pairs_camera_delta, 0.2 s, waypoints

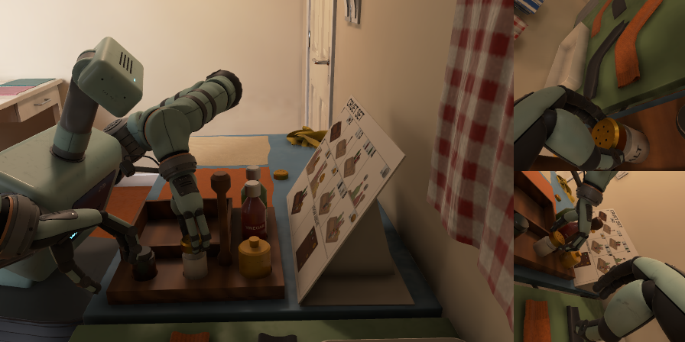R -180 122 544, 42 81 41, 62 -59 52, 40, tips 13 13 104, 18 66 105, 4 65 105. L -111 121 757, 7 92 39, -52 -30 80, 36, tips 13 -13 104, 18 -62 105, 4 -62 105. Base. Camera 482, -2 -93 -37

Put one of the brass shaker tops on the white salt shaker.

R: position x=+0 y=+0 z=+0 grip=-1 thumb thumb_x=+0 thumb_y=+0 thumb_z=+0 index index_x=+0 index_y=+0 index_z=+0 middle middle_x=+0 middle_y=+0 middle_z=+0 | L: position x=+1 y=+4 z=+2 rotation rx=-0.3 ry=+0.1 rz=-0.3 grip=-15 thumb thumb_x=+1 thumb_y=-14 thumb_z=-3 index index_x=+0 index_y=+9 index_z=-2 middle middle_x=+0 middle_y=+5 middle_z=-1 | base forward=+0 left=+0 turn_left=+0.0
